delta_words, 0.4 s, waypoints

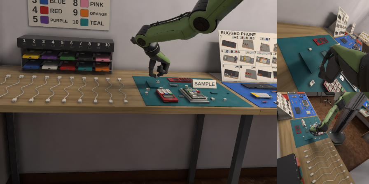R 107 302 1147, -3 100 6, 80 -1 60, 3, tips 18 33 107, 19 58 108, 7 44 65, -10 42 58. Base. Camera 355, 2 31 95, 100 -7 0

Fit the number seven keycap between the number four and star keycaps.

R down 1 away 2 tipaway 0 close 3t500504498i501495498m500500500r500500501 B468499525
